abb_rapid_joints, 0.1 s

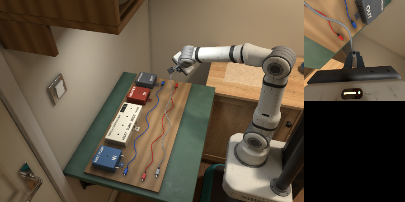R joints 16 -1 112 -36 47 -55, 495 -229 135, 28 -54 -80, 77 -36 52, 12. Torso joints 279. Camera 285 866 990, 23 -68 -70, -96 -29 -3
MoveAbsJ [16.5,-1.3,112.3,-36.3,47.1,-55.4], vmax, fine, tool0;
g_MoveTo 11.8;
Set_torso [278.7];

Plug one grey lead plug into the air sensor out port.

MoveAbsJ [17.1,-0.3,109.5,-31.9,44.5,-50.7], vmax, fine, tool0;
g_MoveTo 0.0;
